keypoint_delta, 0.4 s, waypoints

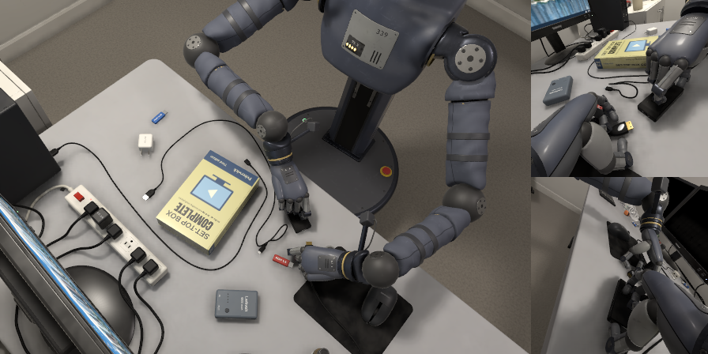R 146 1023 473, 8 98 -17, 40 -19 -90, 34, tips 15 13 109, 15 80 109, 7 43 74, -10 40 66, -22 39 59. L 178 1030 357, -6 91 42, 100 5 3, 18, tips 17 -24 106, 17 -70 108, 6 -44 75, -10 -40 66, -21 -39 60. Base. Camera 1028, 6 88 48, 100 -7 0

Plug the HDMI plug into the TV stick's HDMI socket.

R500509500498502506501501498t500500500i499500503m500500500r500500500l500500500 L500503500496500500505500500t500498500i500502500m500499500r499500500l500500500 B500500500
